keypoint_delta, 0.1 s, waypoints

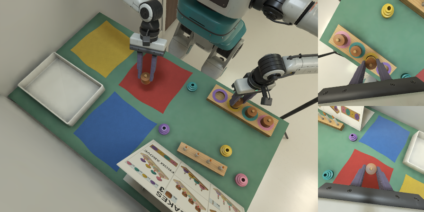R -52 714 414, -11 90 -41, -97 0 26, 40. L 332 749 317, 0 100 0, -98 0 -18, 40. Base. Camera 1590, 0 93 37, 100 0 0

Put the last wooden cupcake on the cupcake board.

R500499499492500503507500499 L500506500508500502492500498 B500500500
